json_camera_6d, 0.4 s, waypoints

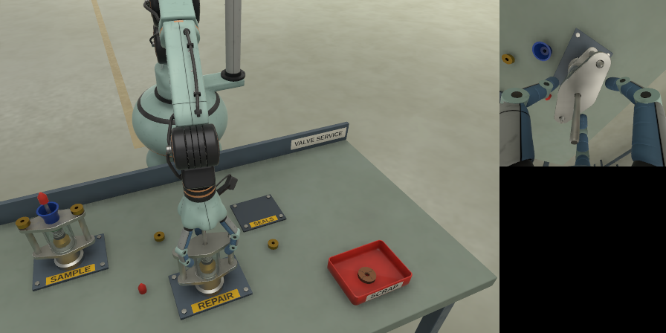R -92 167 790, 0 80 60, 39 55 -74, 79, tips 0 -49 147, 41 23 146, -41 23 146. Base. Camera 1566, 0 -79 -61
{"arm": {"position": [-0.092, 0.167, 0.790], "rotation": [0.921, -0.235, 0.310, 0.389, 0.554, -0.736], "gripper": 0.079, "thumb": [0.000, -0.049, 0.147], "index": [0.041, 0.023, 0.146], "middle": [-0.041, 0.023, 0.146]}, "base": [0.000, 0.000, 0.000]}

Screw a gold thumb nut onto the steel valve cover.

{"arm": {"position": [-0.092, 0.147, 0.774], "rotation": [0.921, -0.235, 0.310, 0.389, 0.554, -0.736], "gripper": 0.078, "thumb": [0.000, -0.047, 0.147], "index": [0.040, 0.024, 0.146], "middle": [-0.041, 0.023, 0.146]}, "base": [0.000, 0.000, 0.000]}
